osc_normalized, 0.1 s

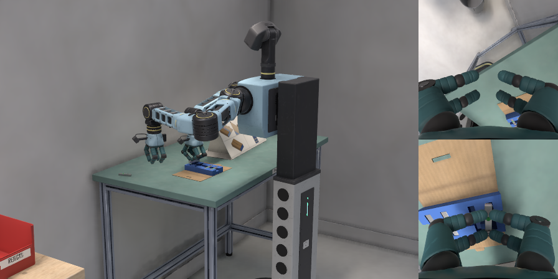R 366 133 897, 0 0 -100, 99 -14 0, 1, tips 19 -8 109, 19 9 109, -19 9 109, -19 -8 109. L 283 462 979, 0 0 -100, 89 -45 0, 25, tips 19 21 109, 19 -21 108, -19 -21 109, -19 21 109. Base. Camera -1390 2080 1684, 63 -74 -25, -76 -65 -1

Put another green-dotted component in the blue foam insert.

[0.011, -0.004, 0.001, 0.001, 0.002, 0.079, 1.00, 0.000, 0.000, 0.000, 0.000, 0.000, 0.000, 0.000, -0.006, -0.006, 0.000, 0.000, 0.000, 0.000, 0.000, 0.000, 0.000, 0.000, 0.000, 0.55, 0.000, 0.000, 0.000, 0.000, 0.000, 0.000, 0.000, 0.000, 0.000, 0.000, 0.000, 0.000, 0.000, 0.000, 0.000]
